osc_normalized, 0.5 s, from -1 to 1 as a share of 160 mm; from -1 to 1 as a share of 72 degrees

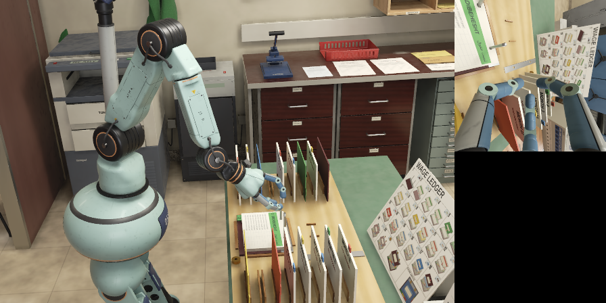R 463 -156 221, 74 9 -67, 58 -60 55, 25, tips 0 -21 146, 18 10 146, -18 10 146. Base. Camera 309 -1528 1058, 1 90 -44, 100 -4 -5

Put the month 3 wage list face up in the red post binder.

[0.291, -0.302, 0.071, -0.137, 0.173, -0.161, 0.64, 0.000, 0.000, 0.000, 0.000, 0.000, 0.000, 0.000, 0.000, 0.000, 0.000, 0.000, 0.000]
